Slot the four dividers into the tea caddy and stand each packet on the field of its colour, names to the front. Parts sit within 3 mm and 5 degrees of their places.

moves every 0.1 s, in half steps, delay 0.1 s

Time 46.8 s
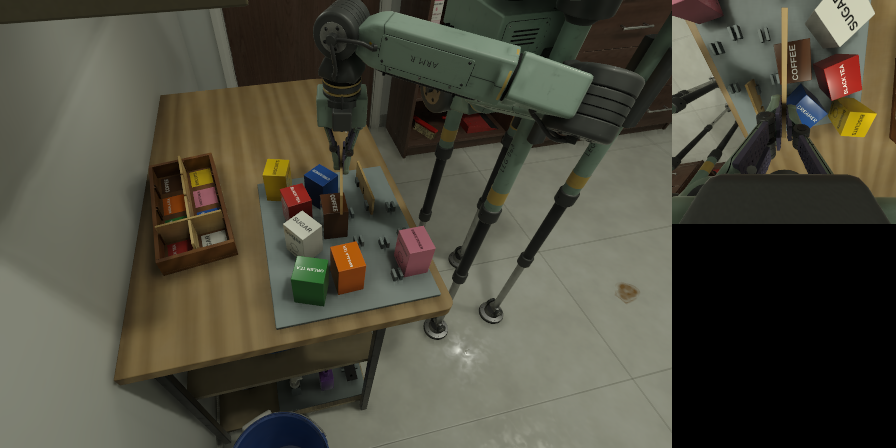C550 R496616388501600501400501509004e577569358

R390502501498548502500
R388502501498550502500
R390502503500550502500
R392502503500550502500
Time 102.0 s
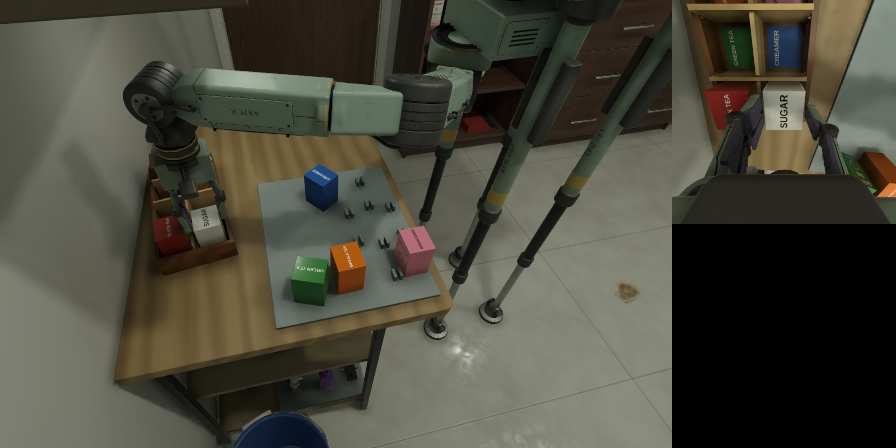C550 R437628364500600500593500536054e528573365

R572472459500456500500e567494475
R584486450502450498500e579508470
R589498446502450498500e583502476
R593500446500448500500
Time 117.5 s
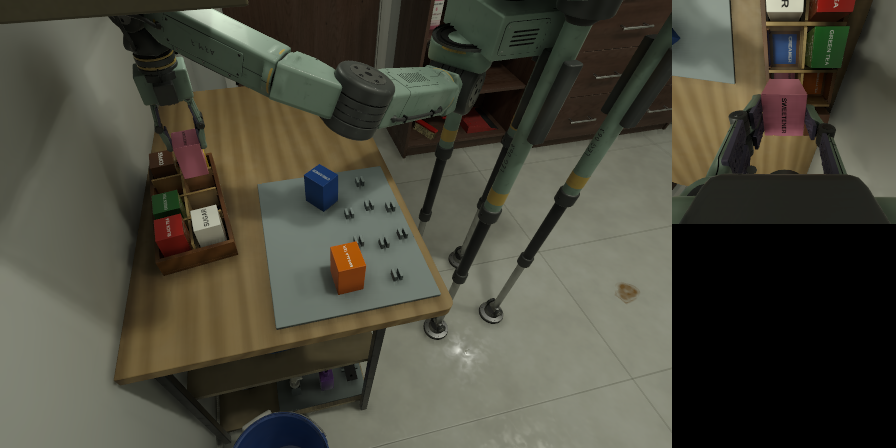C550 R424611398500600500407500464049e508577376

hold
R500518498
R498538500e506506492
R498550500e510502490
R500554500e509510488
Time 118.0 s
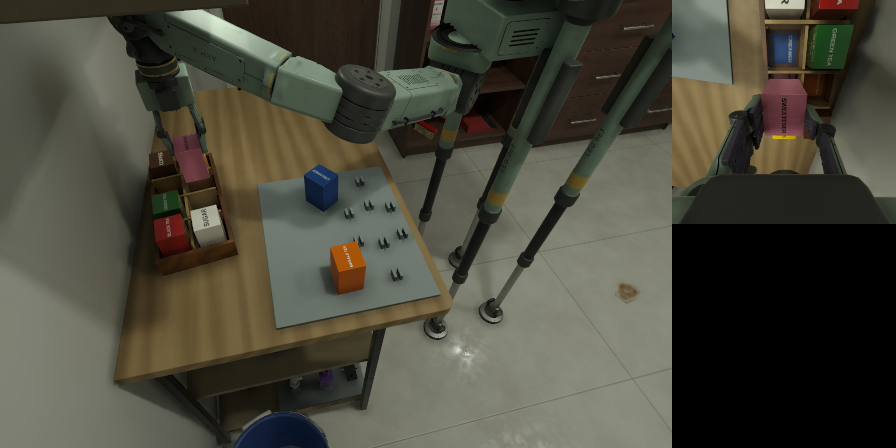C550 R424617398500600500407500464049e509578375

R500556500
R500556498
R500548498
R500536500
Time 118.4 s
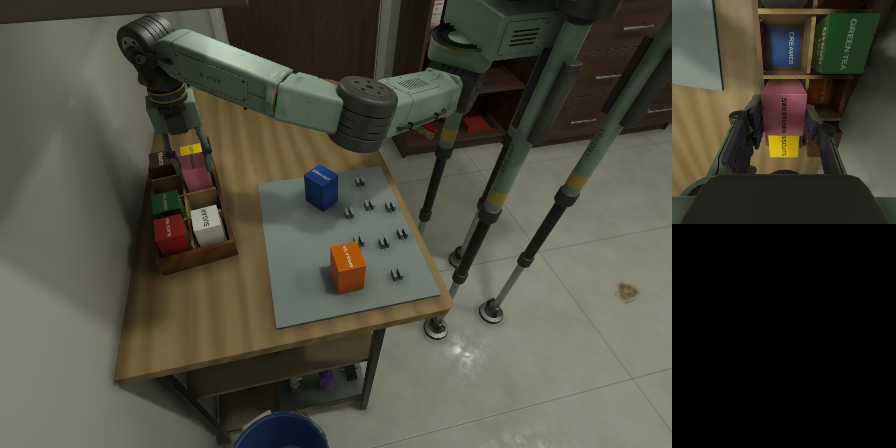C550 R424629398500600500407500464049e510584372

R500518502
hold
hold
R500500500500500500505
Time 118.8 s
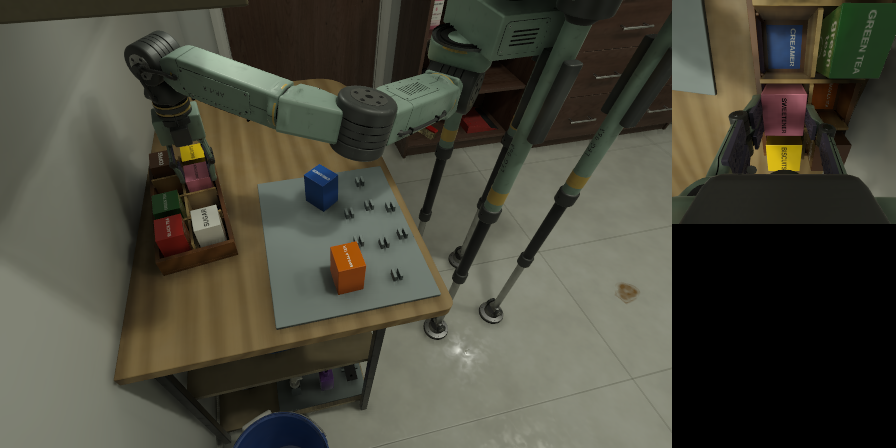C550 R424633398500600500407500464049e510585372

hold
hold
hold
R500496500
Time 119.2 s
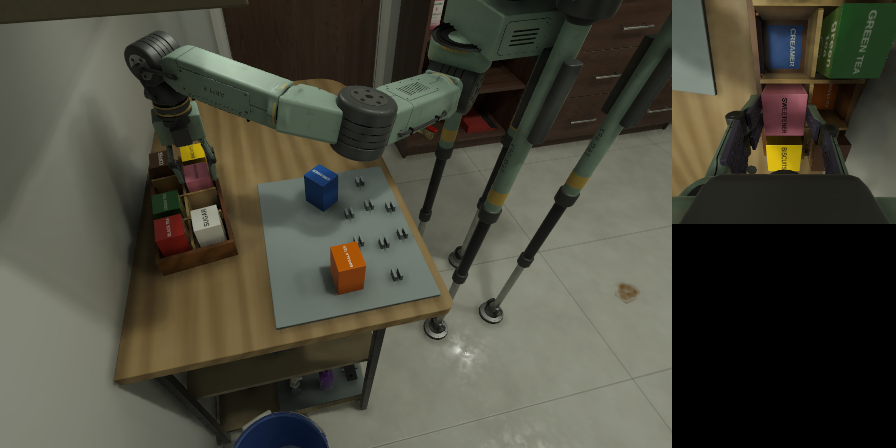C550 R424633398500600500407500464054e510585372

R500480500
R504460500
R526450499500494500500
R552452498500488500509
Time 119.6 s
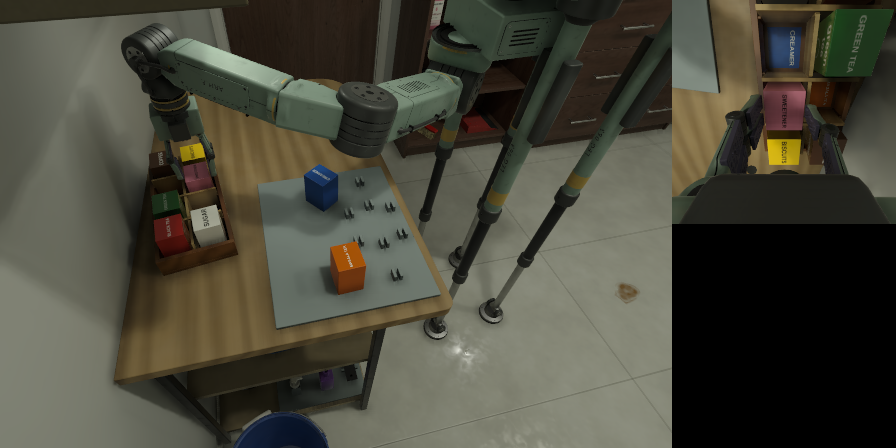C550 R425627398499600500407499464054e511581372

R576468495500482500500
R594488496500480498500
R600500495500480498500
R600502495502478498500
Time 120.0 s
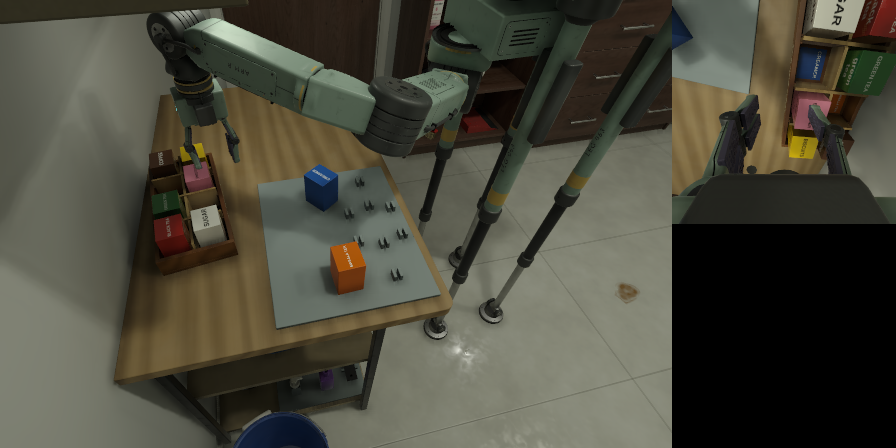C550 R443621398499600499412499452063e527578363

R600502497502478498500
R604502497502478498500
R602502497500480498500
R600502497500480498500
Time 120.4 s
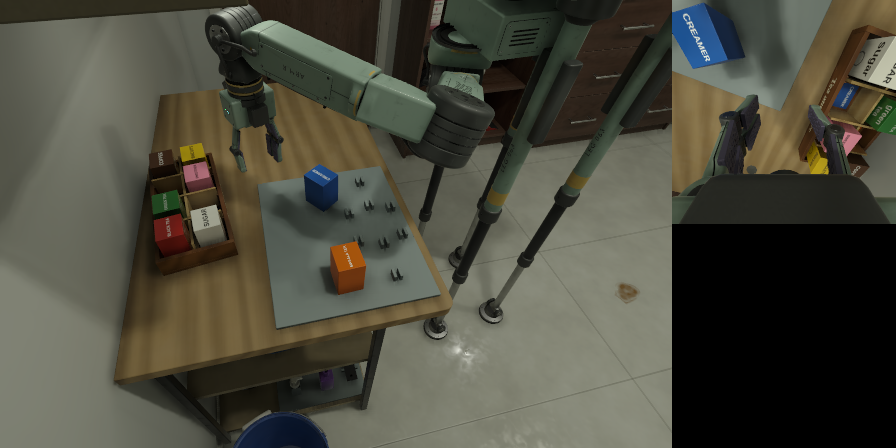C550 R462621397499600500420499439063e543577358

R602504497502478498500
R596504494502480498500
R580508496502484498500
R558512499502488498500
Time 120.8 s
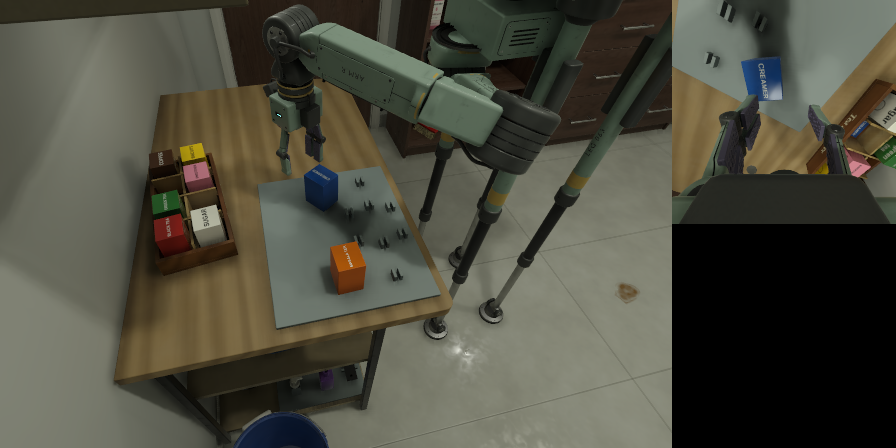C550 R484622396499600499430499428063e563577355

R532518499500492496500
R510518500
R502512500
R500504500
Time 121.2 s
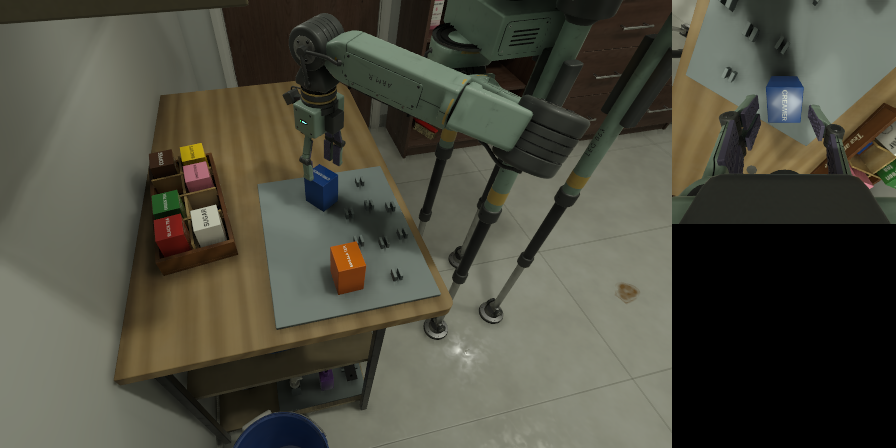C550 R492625396500600499435500424063e571578355

hold
hold
R500514498
R498528498500502500500
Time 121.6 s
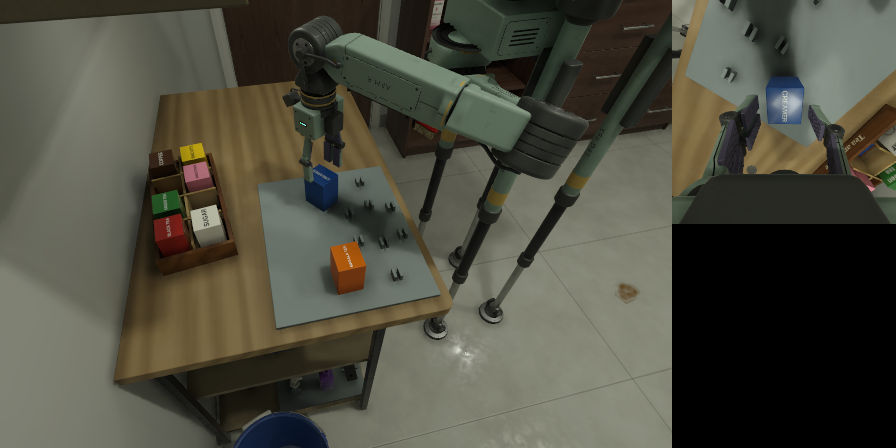C550 R492627396501600500435500424063e570579354

R498532498
R500528500
R500516500
hold
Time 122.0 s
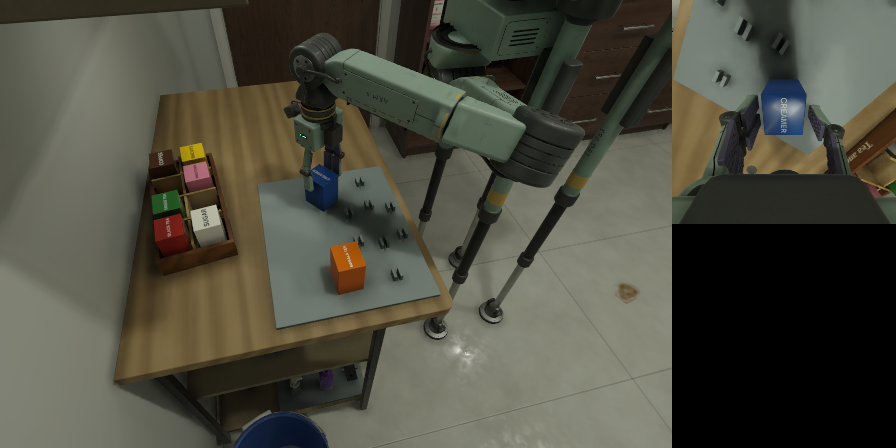C550 R491633396500600500434500425063e570582354

hold
R500500500500500500485
hold
hold
hold
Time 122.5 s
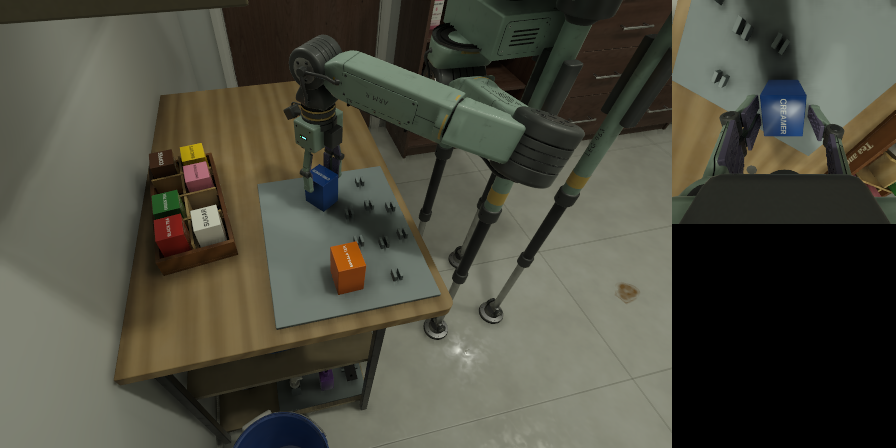C550 R491633396500600500434500425060e570582354

hold
hold
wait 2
R498478500500502500500
R488454497500506500500
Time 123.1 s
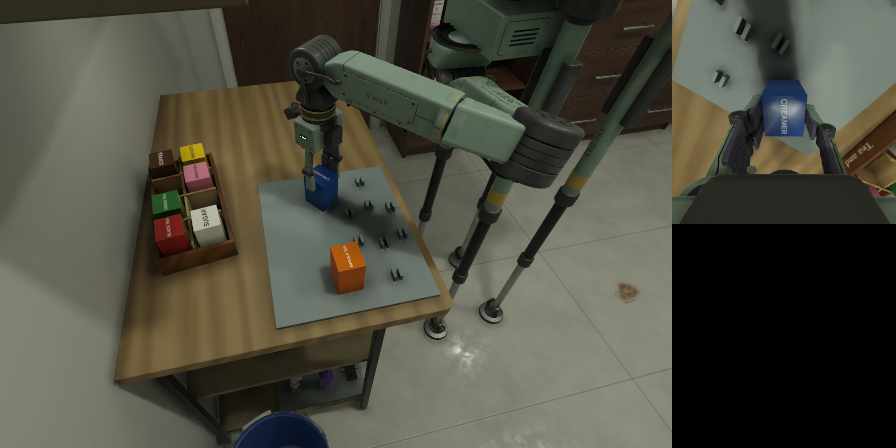C550 R491632396501600500434500425049e570581354

R460442490500512502500
R433442485500518500500
R413450480500522500500
R405462480500522500500
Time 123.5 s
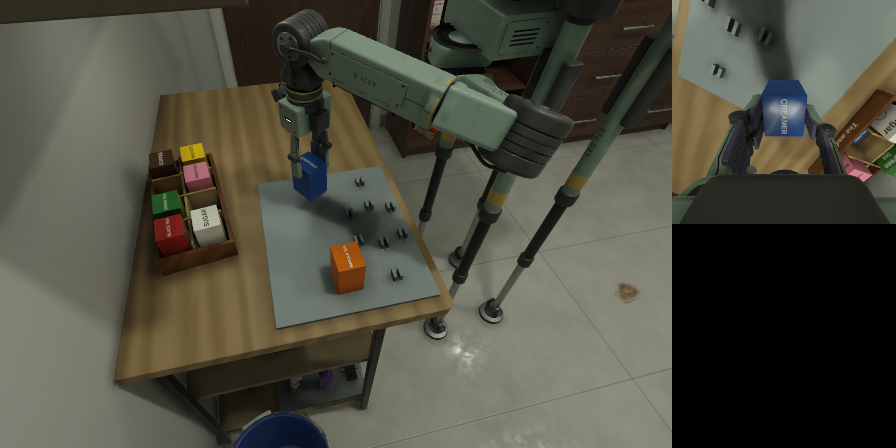C550 R481620393500600500427500432049e558576355

R399470477500522500500
R397476477500522502500
R395478475500522502500
R395480475498522502500
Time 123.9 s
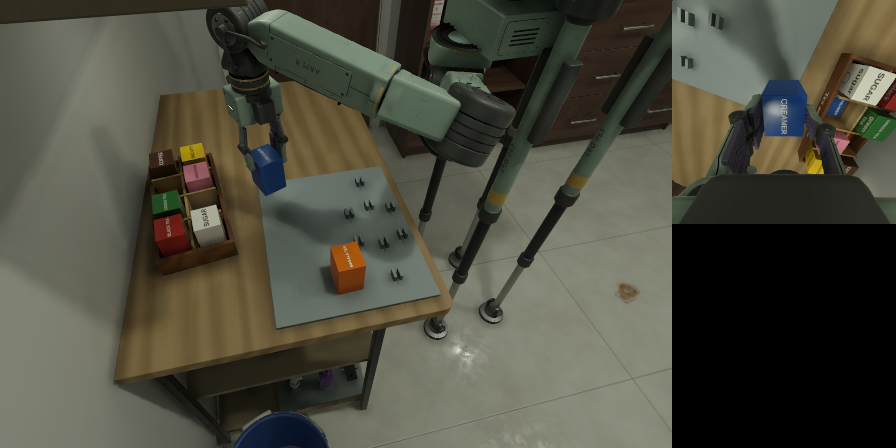C550 R462614389501600501417501444049e543575358

R395480477498522502500
R401484477498520502500
R415492480498518502500
R437500485498514502500
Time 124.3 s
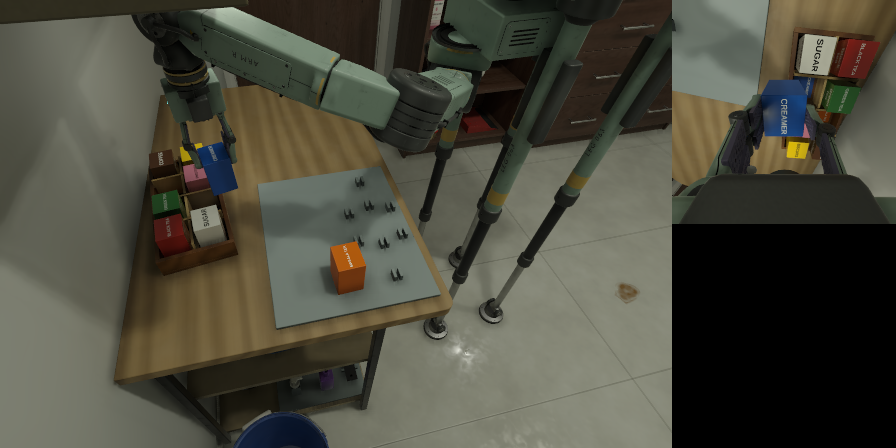C550 R439609384501600501409501458049e524574366

R466510490
R488516495
R498512498
hold
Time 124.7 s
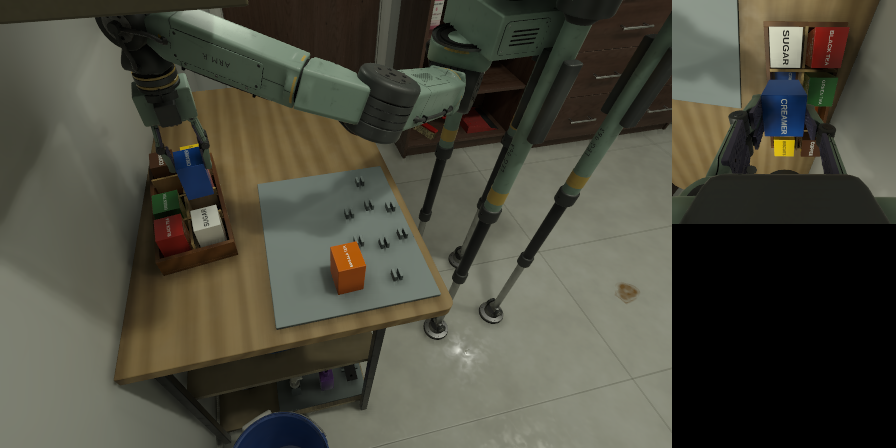C550 R430611381500600500407501464049e516576370

hold
hold
R500518500
R500538500500502500500
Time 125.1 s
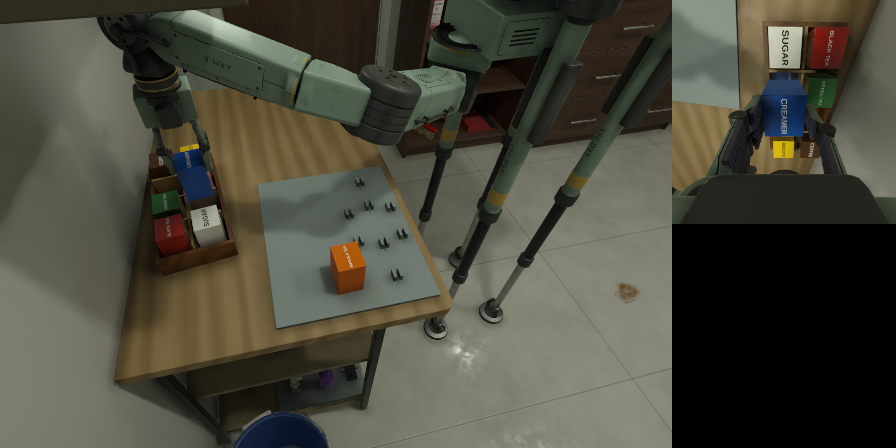C550 R431613382500600500407500463049e517576370

R500552498
R500556500498500500500
R500556500
R500554500
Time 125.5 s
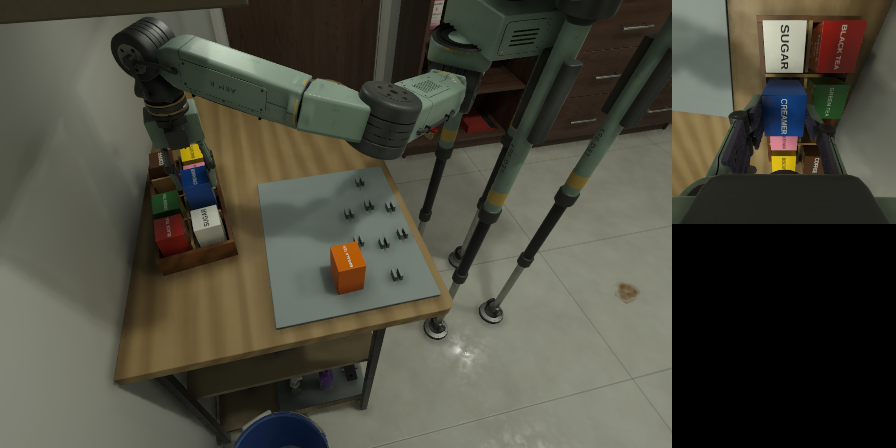C550 R431624381500600499407500464049e518582367

R500548500
R500536500
R500520500
hold
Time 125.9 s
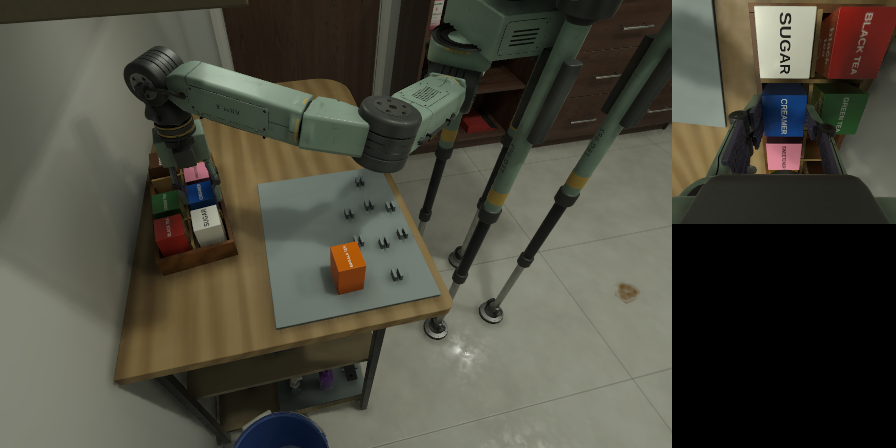C550 R430632381500600499407500464049e518585366

hold
R500500500500500500504
hold
hold
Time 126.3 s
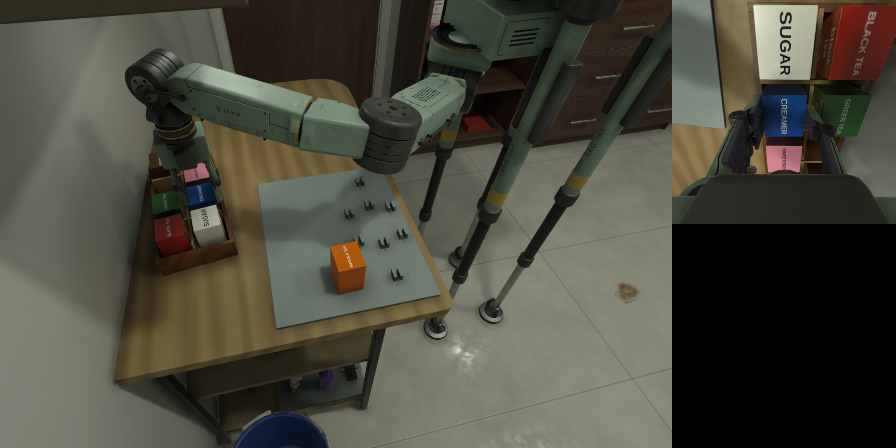C550 R431633381500600499407500464051e518586366

hold
R500496500
R500478500
R504458498
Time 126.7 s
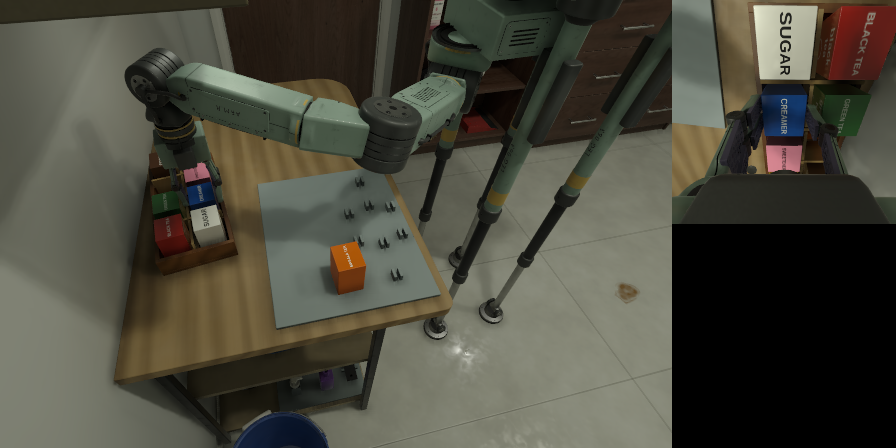C550 R431632381500600499407500464053e518586366

R529452485500502500500
R555458470500502500509
R576472457500502500500
R588486452502504500500
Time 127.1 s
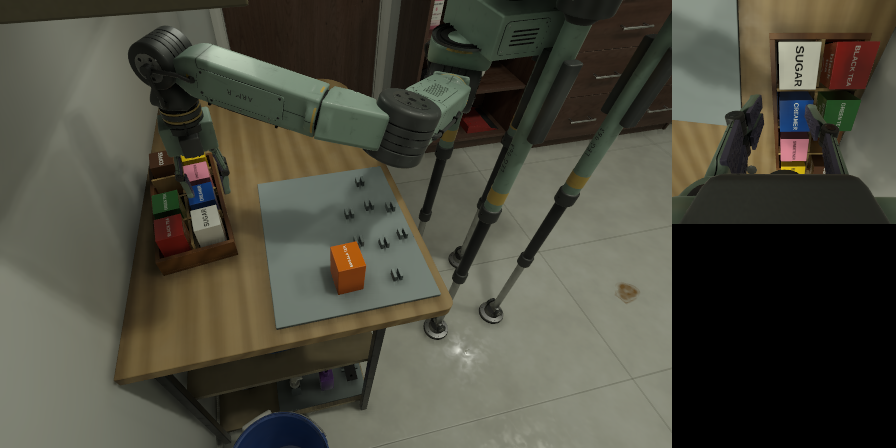C550 R441622376500600499406499465060e528581362

R592496450502504500500e596492466
R592500450502504498500e597480476
R592500450500504498500
R594500450500504498500
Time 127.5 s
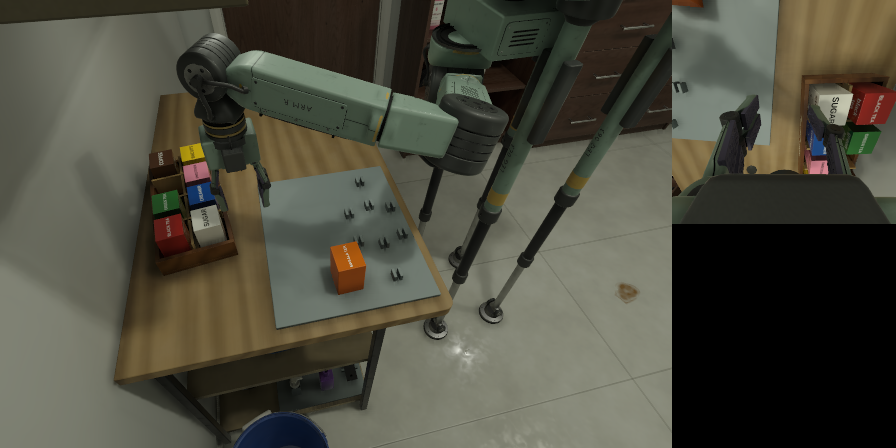C550 R462621365499600499405499468062e550578356

R594502450
R592502448502504498500
R592502450
R592502450500504498500e592494508
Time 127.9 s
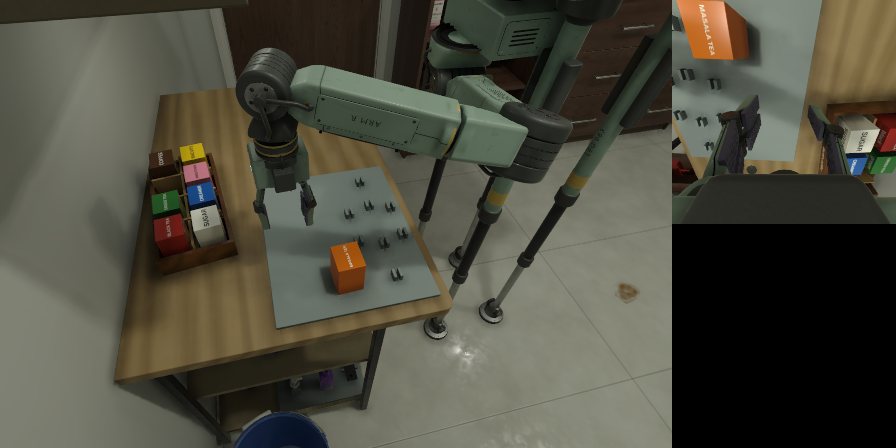C550 R480622355500600500404500471062e566580354

R590502450e591478518
R586502454500502500500e581492518
R572506461500502500500e563508513
R551512470500502498500e544514508
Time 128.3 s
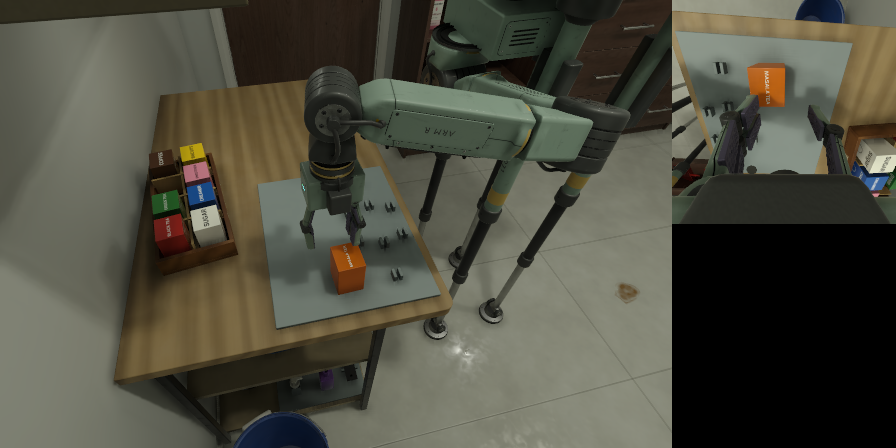C550 R500622345499600500404499473062e586579357

R527516485500502498500e522512503
R508518496e508506500
hold
R500504500
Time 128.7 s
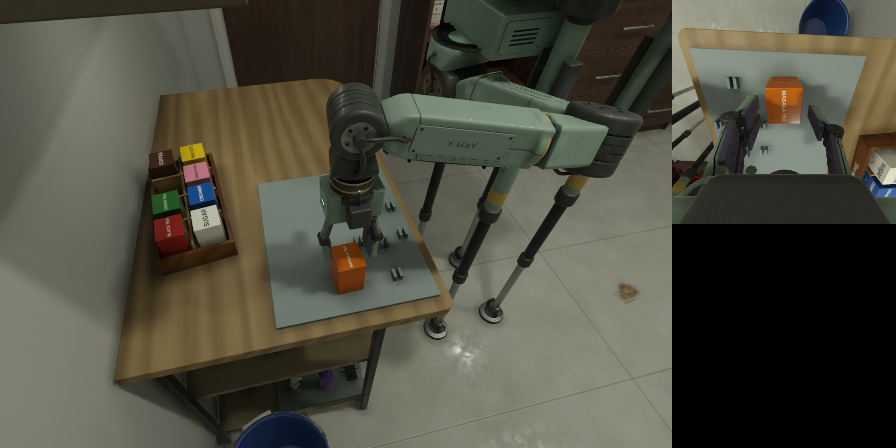C550 R505626342500600500403500474062e592581358

hold
hold
hold
R500514500
R500528502
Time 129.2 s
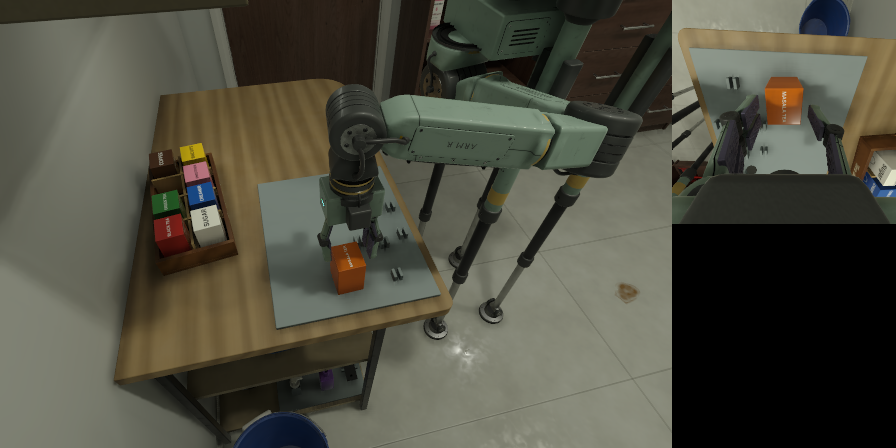C550 R505627342500600500403500474062e592582358

R500532502
R500526500
R500516500
R500506500
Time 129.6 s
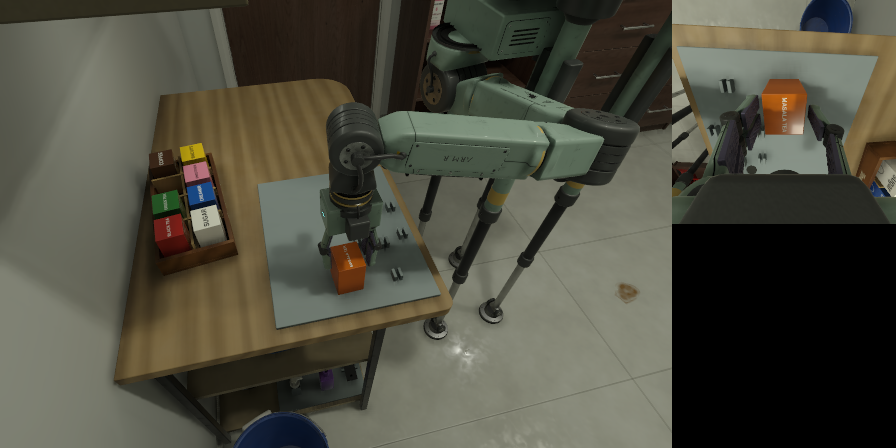C550 R505633342500600500404500474062e593584357

hold
R500500500500500500485
hold
hold
hold
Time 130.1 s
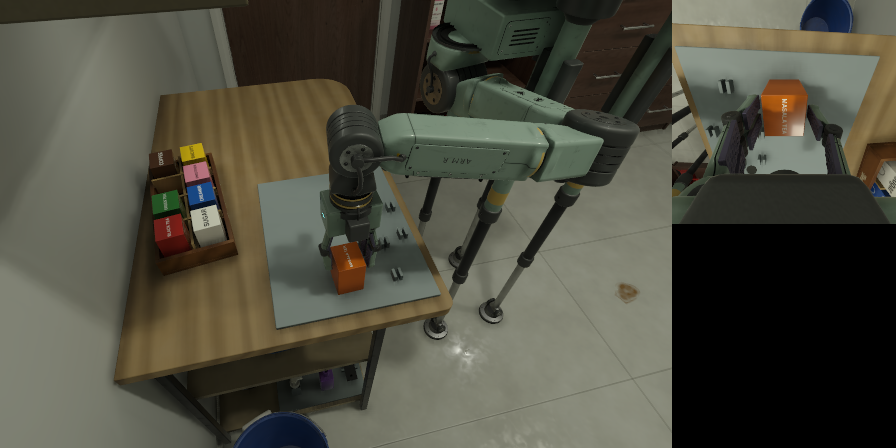C550 R505633342500600500404500474054e593585357

hold
hold
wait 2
R498478500
R494452504
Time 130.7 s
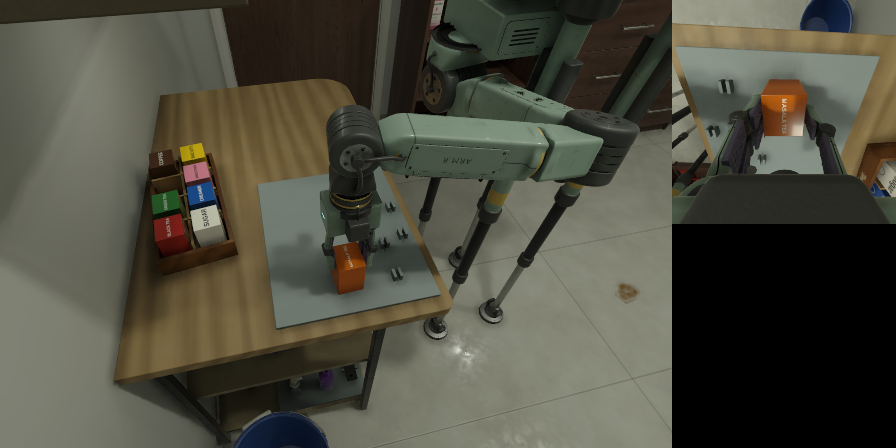C550 R505633342500600500404500474049e593585357

R473434515500498500500
R451430526
R428440537500498500500
R416456544500496500500
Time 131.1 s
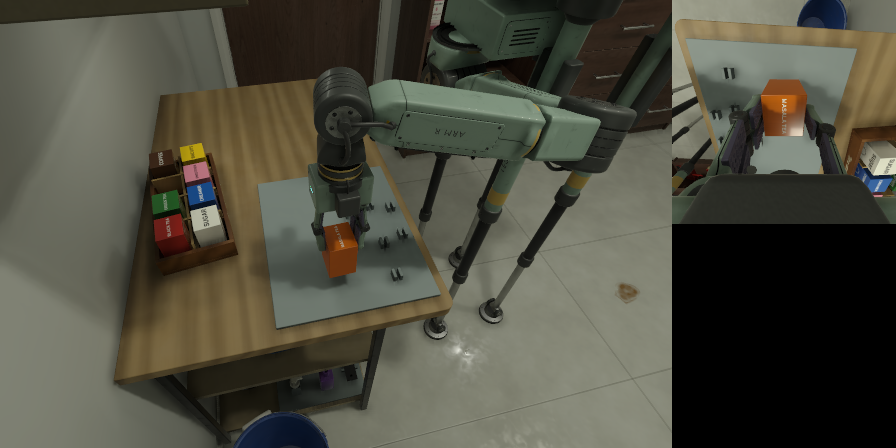C550 R497618346500600500404500473049e582575357

R410472548
R404482552500498500500
R404490550
R404492550500498502500
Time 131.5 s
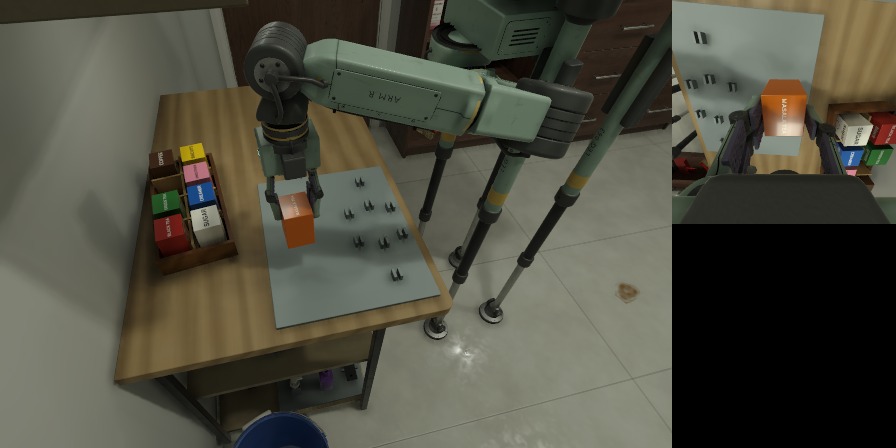C550 R477612357501600500404501471049e562571357

R404494550500496502500
R404492552
R402494552500498502500
R402494550500498502500
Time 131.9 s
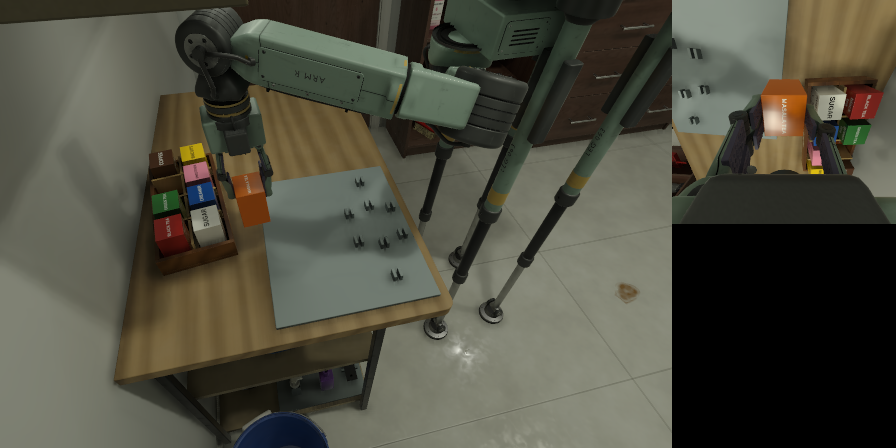C550 R455610368501600500405501469049e540569361

R406494548
R404494550498498502500
R404494550498496502500
R404494550
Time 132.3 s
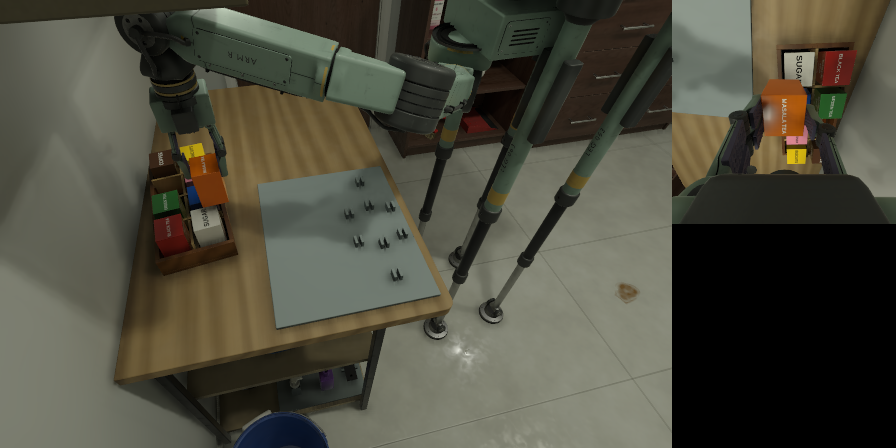C550 R434609379501600500406501467049e518569372

R404496548500498502500
R410498546500498502500
R424502539
R443508527498498502500
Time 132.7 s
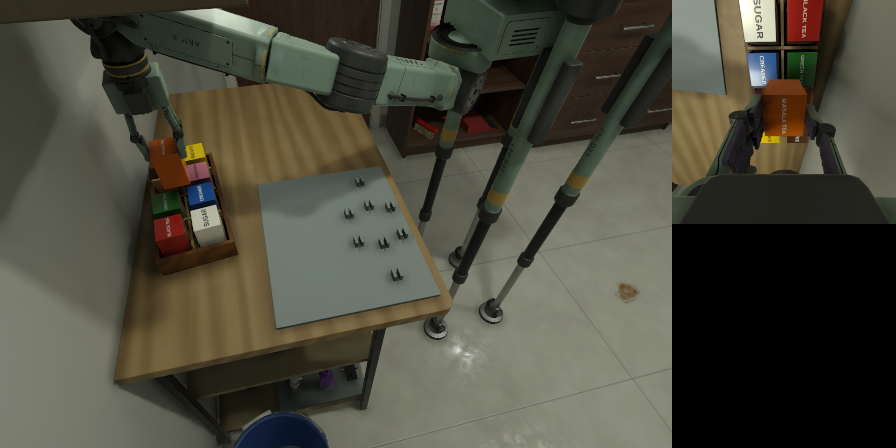C550 R414608390501600501406501465049e499571389

R469516513
R490518502
R500510498
hold
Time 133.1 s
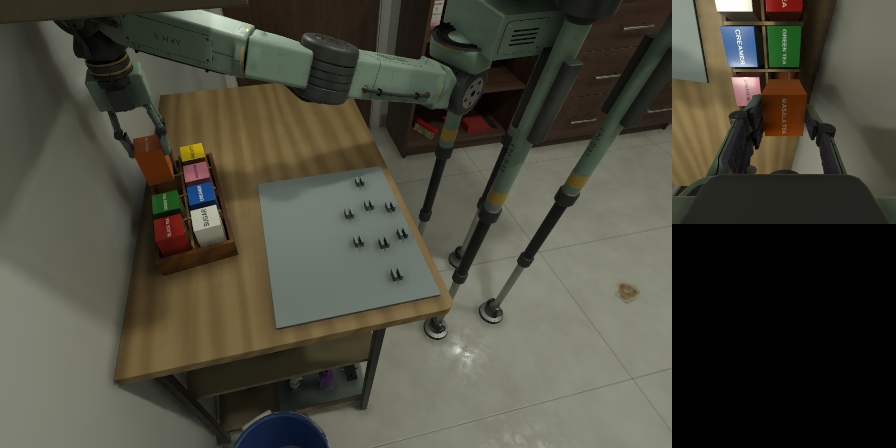C550 R408611392500600500407500464049e495573392

hold
R498520498
R498540498
R500552498
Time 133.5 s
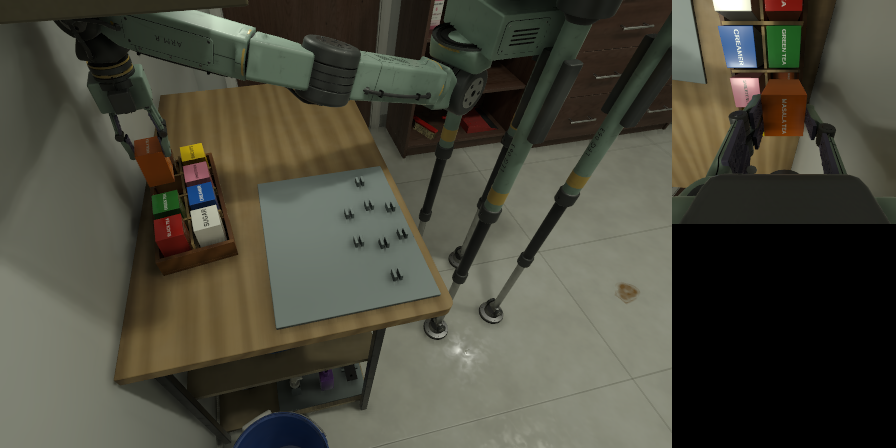C550 R408613392500600500406500465049e496574392

R502554498
R500556500
R500556500
R500548500
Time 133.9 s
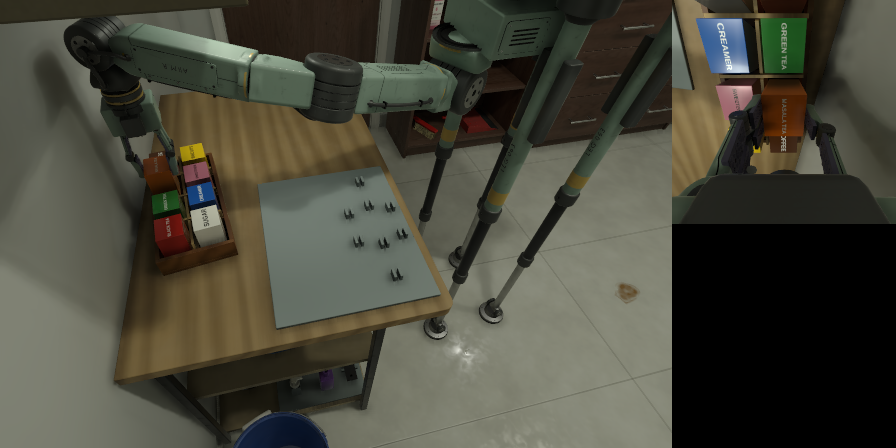C550 R408625392500600500407500464049e497579387

R500538500
R500520500
hold
hold
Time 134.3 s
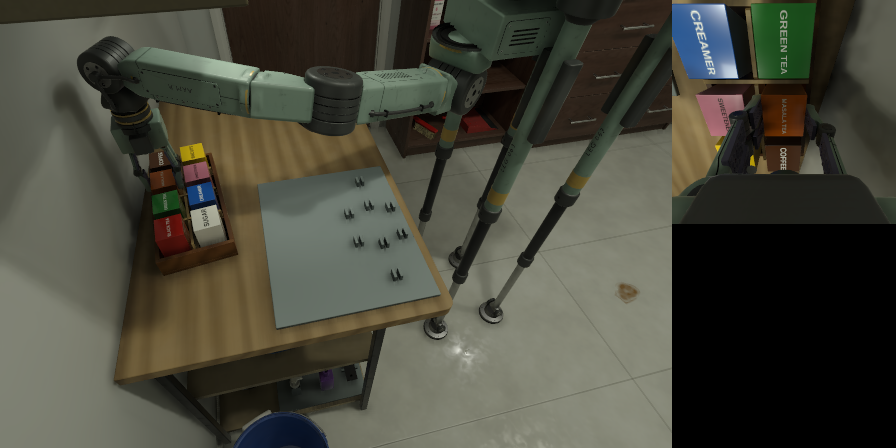C550 R408633392500600500407500465049e497582385

R500500500500500500505
hold
hold
hold
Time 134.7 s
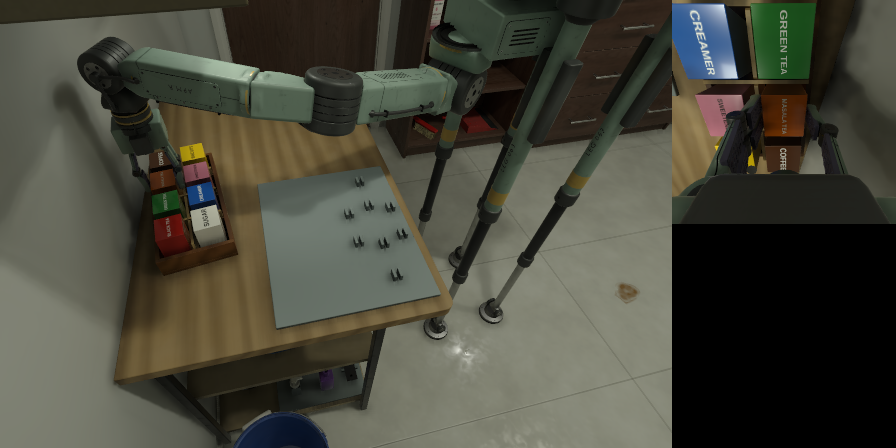C550 R408633392500600500407500464054e497582385

R500498500
R500484500
R502466500
R506444502
R516432505500500500540
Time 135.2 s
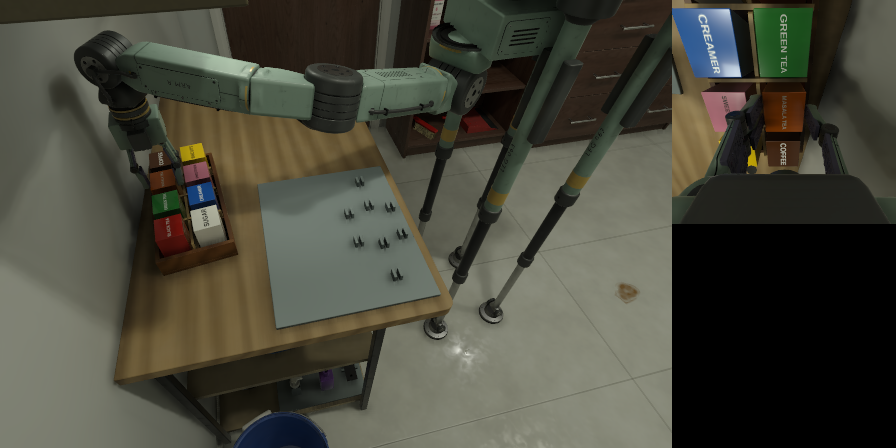C550 R408628392500600500407500465054e498579386

R538434512500500500540
R559444517500500498540
R569454521500500498540
R569460521502500500540
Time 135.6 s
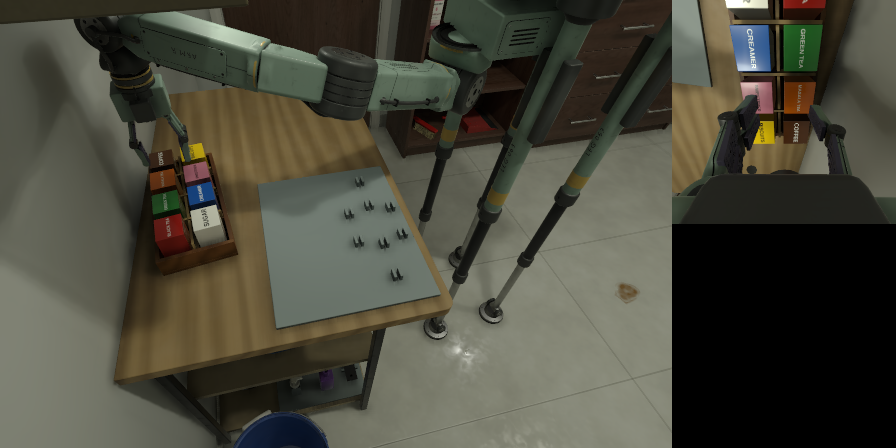C550 R418614395500600499407500464073e507571380

R559472519502500500540
R545486514500500498533
R524496507
R506502502502500498500
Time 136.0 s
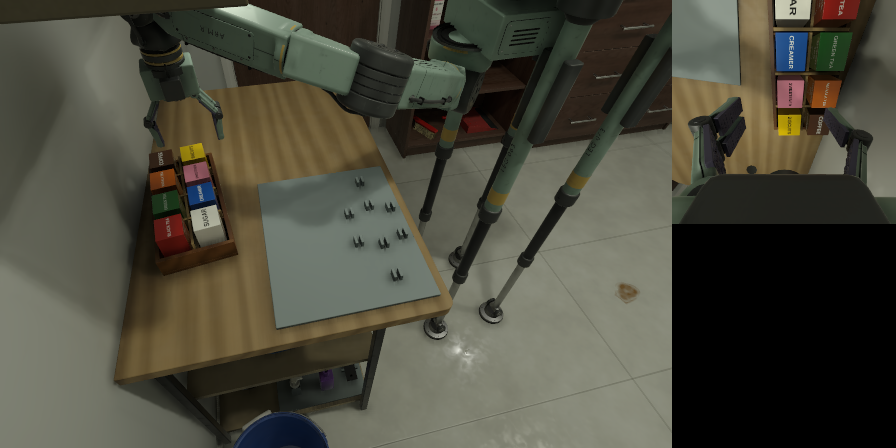C550 R428609398499600499406499465104e514568376

hold
R500502500
hold
hold
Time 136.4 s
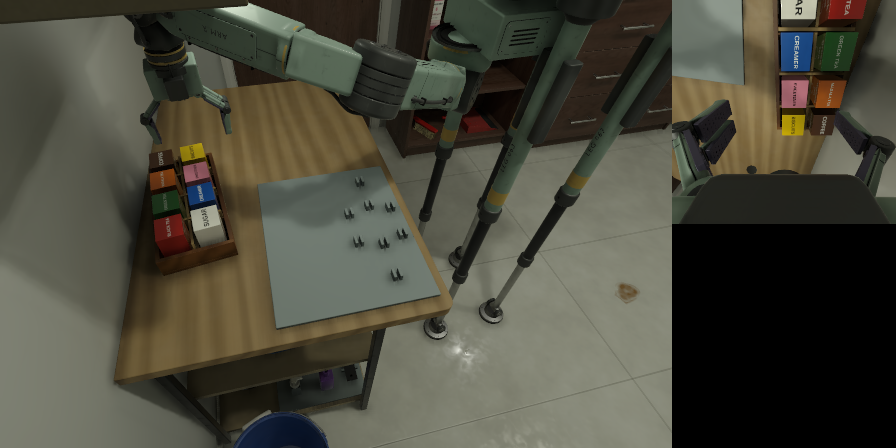C550 R429609399500600500406500465119e514568375

hold
hold
hold
hold
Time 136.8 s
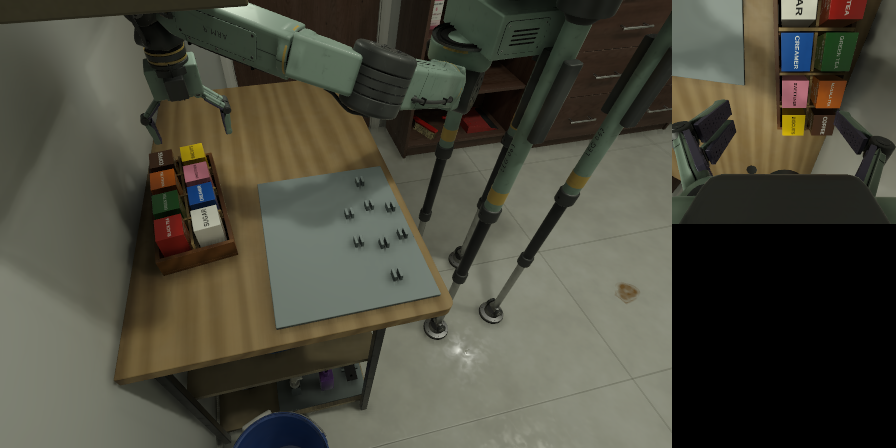C550 R429609399500600500406500465119e514568375

hold
hold
hold
hold
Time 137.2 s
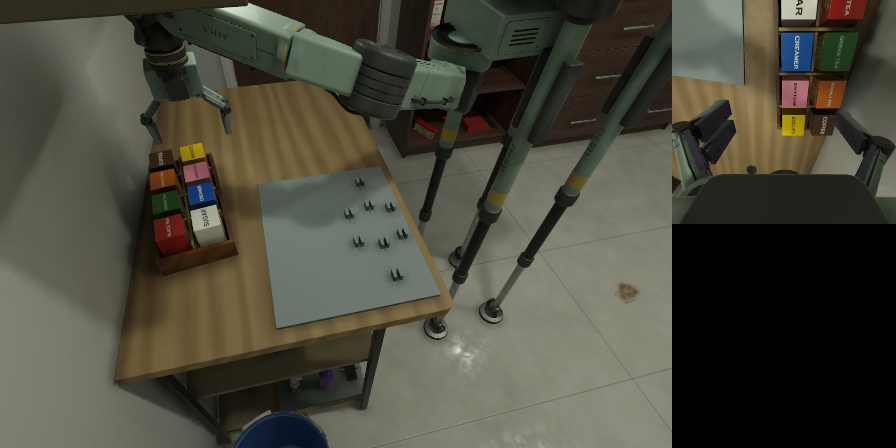C550 R429609399500600500406500465119e514568375

done
